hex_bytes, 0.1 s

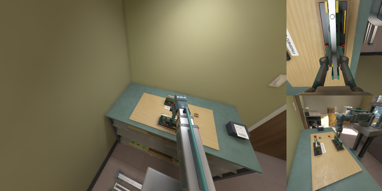R 260 712 473, 0 100 1, -36 1 -93, 11. Base. Camera 844, 0 69 73, 100 0 0

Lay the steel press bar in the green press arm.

800800809800800800C8A800800800
